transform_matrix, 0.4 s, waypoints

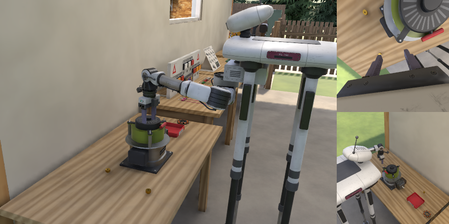R 559 269 305, 1 1 -100, -27 -96 -1, 60. Base. Camera -17 1576 850, 32 -89 -33, -94 -35 3
matrix: 0.962 -0.273 0.006 0.559 -0.273 -0.962 0.010 0.269 0.003 -0.012 -1.000 0.305; gripper: 0.060
base: 0.000 0.000 0.000

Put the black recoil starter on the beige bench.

matrix: 0.962 -0.274 0.006 0.606 -0.274 -0.962 0.007 0.167 0.004 -0.008 -1.000 0.320
